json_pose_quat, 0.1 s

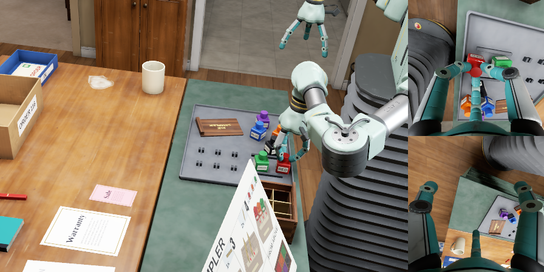R 379 -174 1021, 0 0 -100, 0 100 0, 142, tips 0 -82 147, 71 41 147, -71 41 147. L 365 260 861, 6 8 -99, 64 76 10, 21, tips 0 18 147, 16 -9 147, -16 -9 147. Base. Camera 394 1377 1635, 15 -81 -56, -96 -25 10
{"right": {"position": [0.379, -0.174, 1.021], "rotation": [0.001, -0.001, -1.000, 0.000], "gripper": 0.142, "thumb": [0.000, -0.082, 0.147], "index": [0.071, 0.041, 0.147], "middle": [-0.071, 0.041, 0.147]}, "left": {"position": [0.365, 0.260, 0.861], "rotation": [0.015, 0.341, 0.939, 0.048], "gripper": 0.021, "thumb": [0.000, 0.018, 0.147], "index": [0.016, -0.009, 0.147], "middle": [-0.016, -0.009, 0.147]}, "base": [0.000, 0.000, 0.000]}

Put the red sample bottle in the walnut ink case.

{"right": {"position": [0.380, -0.174, 1.021]}, "left": {"position": [0.365, 0.260, 0.868], "rotation": [0.014, 0.332, 0.942, 0.048], "gripper": 0.003, "thumb": [0.000, 0.000, 0.138], "index": [-0.005, 0.003, 0.133], "middle": [0.005, 0.003, 0.134]}}
